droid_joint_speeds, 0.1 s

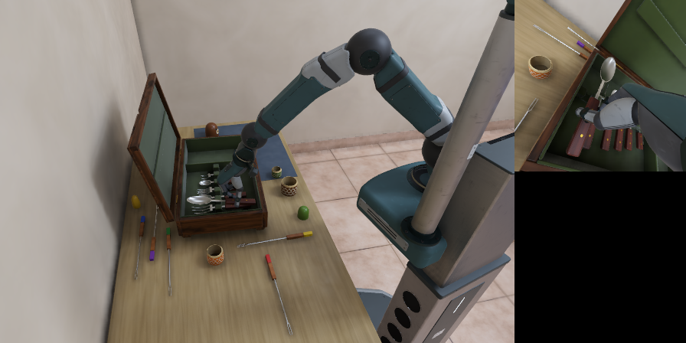R joints -55 40 100 18 -3, 369 467 101, -12 -22 -97, 52 82 -25, 0, tips 52 40 119, 21 48 120, 5 40 64. Torso joints 699. Base. Camera -370 748 842, 70 -34 -63, -43 -90 0

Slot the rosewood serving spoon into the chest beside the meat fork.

[0.02, 0.32, -0.10, -0.22, 0.09, 1.00, 0.000, 0.000, 0.000, 0.000, 0.000, 0.000, 0.000, 0.000, 0.000, -0.001, 0.000, 0.000, 0.00]
